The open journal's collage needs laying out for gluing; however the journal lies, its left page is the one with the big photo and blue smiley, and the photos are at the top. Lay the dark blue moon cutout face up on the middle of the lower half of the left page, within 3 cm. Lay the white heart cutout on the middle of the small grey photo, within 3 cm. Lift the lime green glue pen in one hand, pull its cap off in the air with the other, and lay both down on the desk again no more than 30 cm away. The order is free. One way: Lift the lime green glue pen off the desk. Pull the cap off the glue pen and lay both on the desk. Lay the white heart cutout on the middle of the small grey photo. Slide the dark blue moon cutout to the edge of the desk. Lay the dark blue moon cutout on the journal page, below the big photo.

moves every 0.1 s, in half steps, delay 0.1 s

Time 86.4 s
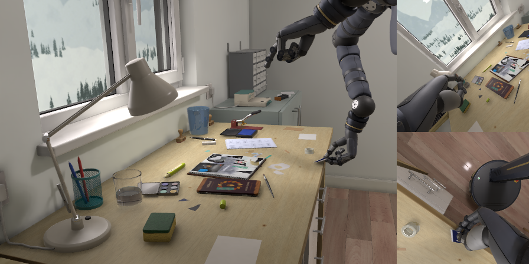C514 R614609586422554530551584480000t515541623i524553625m506552625r490540560l479539554e640505628 L554518479483598511581521445000t532422595i529390621m505460564r490462559l478463555e612480384

R488476505499500497500r500501498l500501498
R484468507499500497500
R484468507499500497500
R485472505499500497500r499501499l500501499
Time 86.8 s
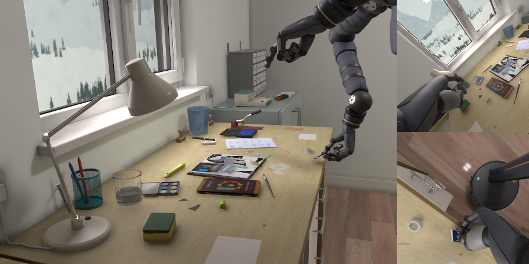C514 R612604587422556530552583480000t515541623i524553625m506552625r491541558l479540552e636501630 L554518479483598511581521445000t532422595i529390621m505460564r490462559l478463555e612480384

R488476505499500497500
R495486501
Rt500509497r500501499l500501499
R500500500
